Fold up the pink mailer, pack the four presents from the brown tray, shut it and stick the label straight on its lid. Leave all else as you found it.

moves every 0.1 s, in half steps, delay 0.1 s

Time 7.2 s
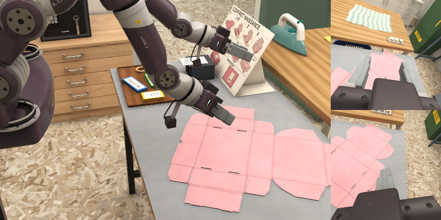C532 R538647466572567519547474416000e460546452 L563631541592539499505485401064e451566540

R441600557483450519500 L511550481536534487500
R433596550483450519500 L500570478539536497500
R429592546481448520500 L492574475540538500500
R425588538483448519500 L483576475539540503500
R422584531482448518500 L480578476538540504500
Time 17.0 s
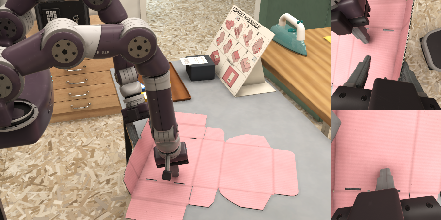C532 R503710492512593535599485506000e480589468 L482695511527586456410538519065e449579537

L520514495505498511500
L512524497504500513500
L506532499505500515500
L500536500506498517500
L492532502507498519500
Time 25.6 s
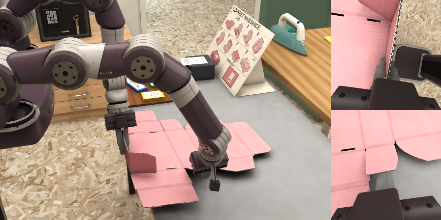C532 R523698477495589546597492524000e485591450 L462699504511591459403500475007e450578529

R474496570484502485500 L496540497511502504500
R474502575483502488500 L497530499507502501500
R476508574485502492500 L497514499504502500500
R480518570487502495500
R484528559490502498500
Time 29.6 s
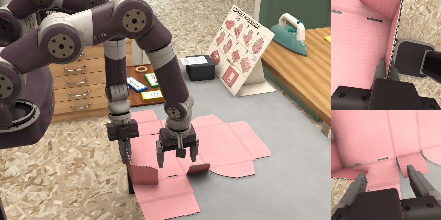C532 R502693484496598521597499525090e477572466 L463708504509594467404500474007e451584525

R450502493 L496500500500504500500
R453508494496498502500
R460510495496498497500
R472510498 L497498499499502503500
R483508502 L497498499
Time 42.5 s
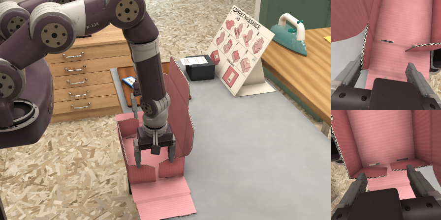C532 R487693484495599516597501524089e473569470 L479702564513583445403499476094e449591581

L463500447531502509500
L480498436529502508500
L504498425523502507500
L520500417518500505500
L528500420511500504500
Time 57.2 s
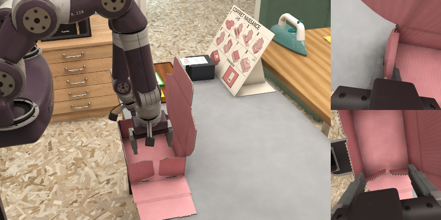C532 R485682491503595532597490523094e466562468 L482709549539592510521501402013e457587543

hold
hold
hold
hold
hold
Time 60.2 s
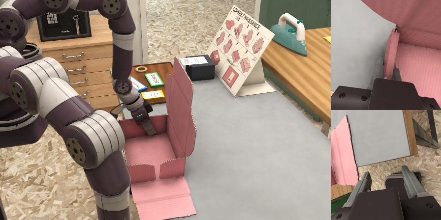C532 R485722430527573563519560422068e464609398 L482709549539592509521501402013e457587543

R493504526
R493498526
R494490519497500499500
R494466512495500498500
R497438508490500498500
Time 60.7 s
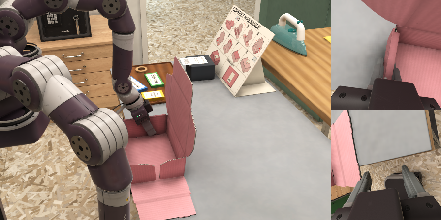C532 R483722436528574561519558421068e465610401 L482709549539592509521501402013e457587543

R495418513488500497500
R493408523485500496500
R491406536484498494500
R487410546482498495500
R485418556482498495500
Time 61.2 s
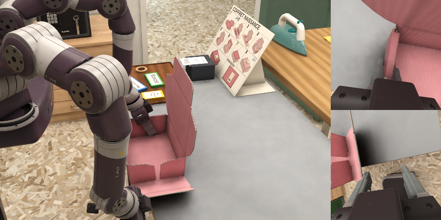C532 R483700440531581550520546413067e467586408 L482709549539592510521501402013e457587543

R484422563480498496500
R488430568478498495500
R494438570474498493500
R503450570472498493500
R513458569474498493500
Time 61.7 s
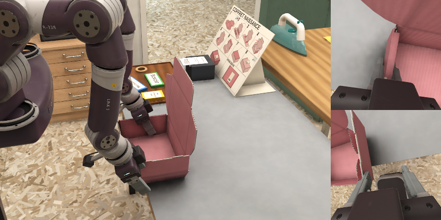C532 R481682456535588531522525406067e464563434 L482709549539592510522501402013e457587543

R531468569477498493500
R548478568482500495500
R561486566485500496500 L500502500
R562492563487500495500
R549498561489500496500
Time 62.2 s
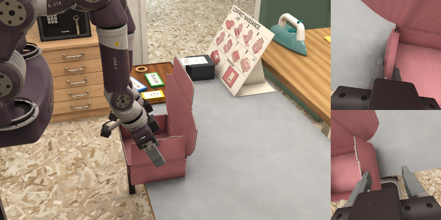C532 R492676473539591514524505403067e458555461 L482709549539592510522501402013e457587543

R533506559
R513522558497500499500
R498538556
R491558545
R491574531
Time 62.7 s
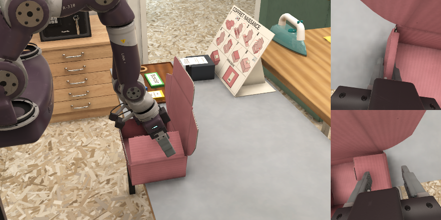C532 R498682488540591509523500403067e459560474 L482709549539592510523501403013e457587543

R493582512499500498500
R498584496496500497500
R500580482493500499500
R501570475490500498500
R500542482492500497500
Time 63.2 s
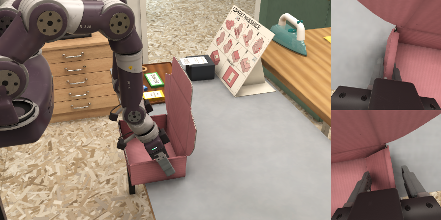C532 R498703489541591506523496403068e465580481 L482709549539592510522501402013e457587543

hold
R498500496
hold
R498500496500500500460
R497500499500500500460
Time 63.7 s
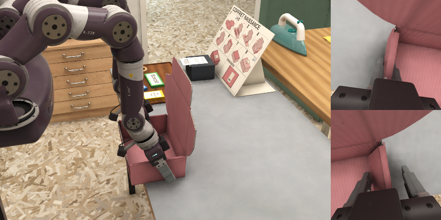C532 R498707488542591504523493403067e466585482 L482709549539592510522501402013e457587543

R498498501500500500460
R499500498498502501467
R500502500
R499502503492500497500
R498502501492500497500
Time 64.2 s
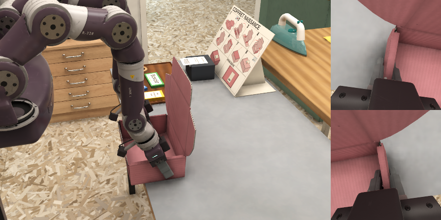C532 R498707488540591507523498403019e466585481 L482709549539592509522501402013e457587543

hold
R499500498493500499500
hold
hold
hold
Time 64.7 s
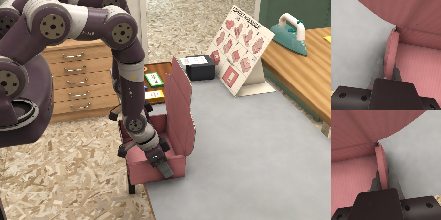C532 R498707487540591507523498403014e467585480 L482709549539592510522501402013e457587543

hold
hold
R498504501495500498506 L499502498503500496540
R498508501 L499502498503500496540
R498514501497502499500 L499502498503500496540
R499518503499502498506 L499498498502500499540
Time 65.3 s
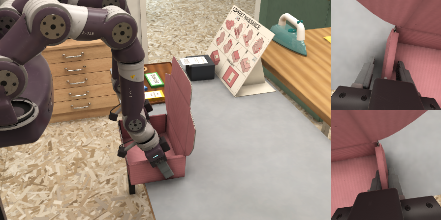C532 R498707487541591507523497403015e467585480 L482709549539591510522501402057e457587543

R498520501 L500472500502500499537
R498516501 L501438502
R498514501500500500500 L500418500
R498514501 L500416500
Re509514505 L502416499
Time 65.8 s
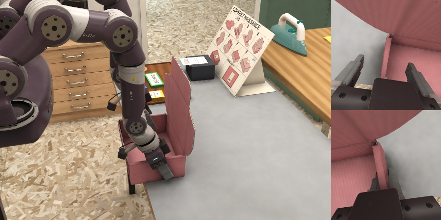C532 R498709488540591508522498403014e467587480 L482696549540591510521502402094e455576542

R500512500499500498500 L502424499
L502450499
hold
hold
L501498502
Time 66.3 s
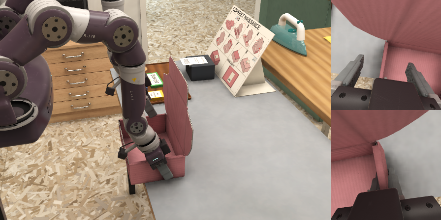C532 R498709488539592508522499403014e468587480 L482683549540591511522502402094e449562542

R500510500500500496490 L495494507
R500504500 L469476537494500501500
R504498498 L442458573490498503500
R522498496500498496500 L425448592486498503500
R544498490 L420448592486498503500
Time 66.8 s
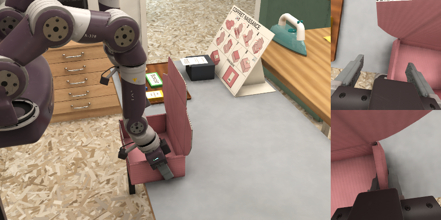C532 R498709488540591508523499403013e467587480 L475677559539592506522497402094e444557550

R555498485499498498500 L420448592487498504500
R557498484 L422448591489498505500
R557498484 L424448590488498503500
R551498486501498497500 L426448589488498503500
R533498491 L427450589488498503500
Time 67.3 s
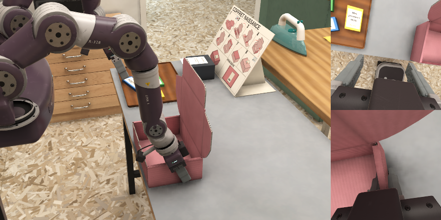C532 R513709484539592509525499403013e472589474 L455663583537593495523485404094e424543574

L430452585488500503500
R501498497 L446468559491500504500
L473486526
L494498505
hold
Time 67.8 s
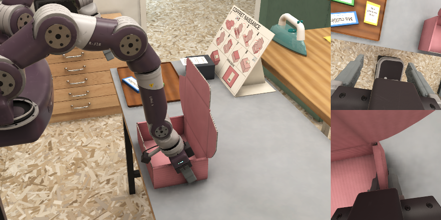C532 R515709483540591509525499403013e474589472 L442655597535593488523478405094e408537582

hold
hold
hold
L498498496
L498498496
hold
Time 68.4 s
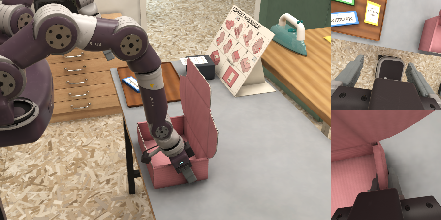C532 R515709483540591509525499403013e473589472 L442656597535593488524479405094e409537582

hold
B501501500
B504508500
B509520500
B514533499
B519544499
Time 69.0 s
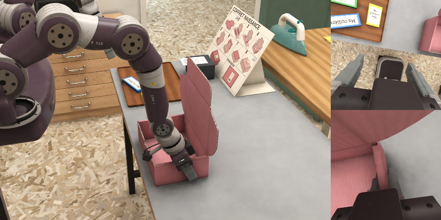C532 R516709488539591510526499403013e474589476 L443655601535593489524480405094e409537586

B522552499
B524557499
B525559499
B525558499
B523552499
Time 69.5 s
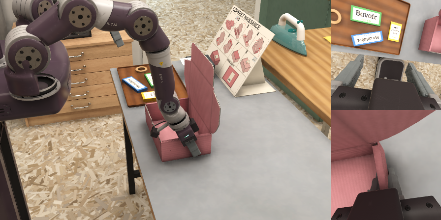C532 R521709516539591509525499403013e479589505 L448656630535593488523479405094e414537615

L497496495 B520546499
B515535500
B510523500
B505510500
hold
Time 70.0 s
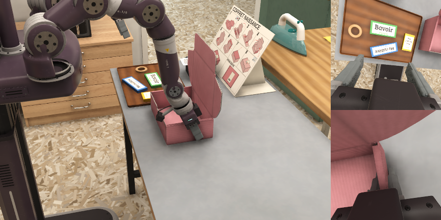C532 R525709540540591509525499403013e483589527 L452656655535593487523479405094e418537638

hold
R499498498499500498500
hold
hold
hold
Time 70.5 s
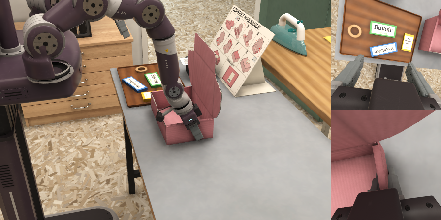C532 R525709539540591509525499403013e483589528 L452656654535593488523479405094e419537639

hold
hold
R499498498500500500500 L513514496504520498485
L527532496505542496500
L533542495506550495500
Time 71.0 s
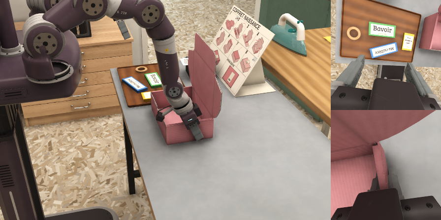C532 R525709539540591509524499403013e483589528 L454658653534593486514480403079e420538640

L533542495506550495500
L533540495506550495500
L530538494508550494500
L530538494508550494500
L533540495506550495500
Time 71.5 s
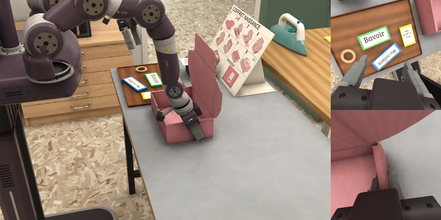C532 R525709539539591509525499403013e483589528 L463669653529593476468486406079e430550646

L533540495506550495500
L531538496508550494500
L530538497508548494500
L531540496508548494500
L531540496506550495500
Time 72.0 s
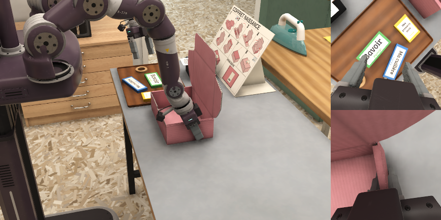C532 R525709539539592509525499403013e483589528 L472680652520593469429492430079e439562648

L531540496506550495500
L530546497505548493500
L528554498505544493500
L520572499506532495500
L513580498505518497500
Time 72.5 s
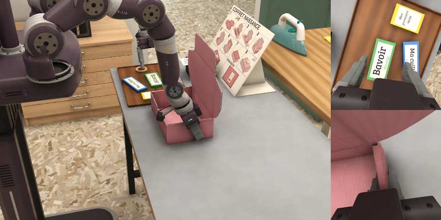C532 R525709539539592509525499403013e483589528 L480694652511594466406499467079e448577648

L504554498
L499520498
L497500499
hold
hold
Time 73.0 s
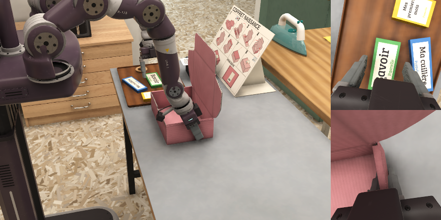C532 R525709539539591509525499403013e483589528 L481703652510594467404500471079e451588649

hold
hold
L499498498
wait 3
L498502501499500498500
L499506503
L499508503
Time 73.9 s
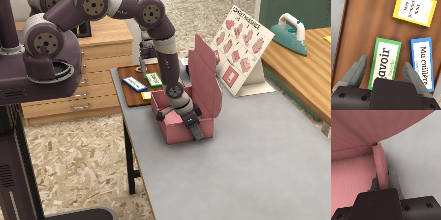C532 R525709539539592509525499403013e483589528 L481704652510594467404500471079e451588649

L499508503500502500500
L498508501
L499508498
L499510498
L498510496
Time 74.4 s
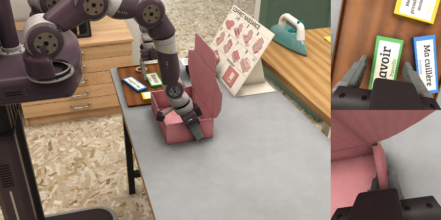C532 R525709539539592509525499403013e483589528 L481707653510594467404500472079e451591649

L496510497
L499510498
L499510498
L499508498
R499498498500500500500 L499498498
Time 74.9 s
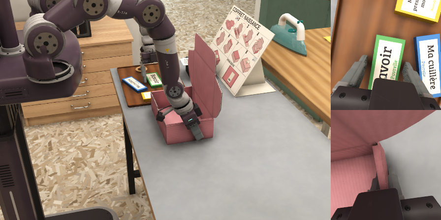C532 R525709539539592509525499403013e483589528 L481710653510594467404500472079e451594650

hold
hold
hold
hold
hold
L495496498500500500472
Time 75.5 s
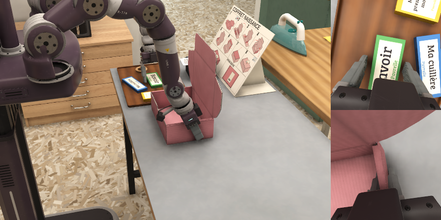C532 R525709539539592509525499403013e483589528 L481710653510594467404500472079e451594649

L495494498
L496494497502498499500
L499490498
L499462498500500500500
L498434496
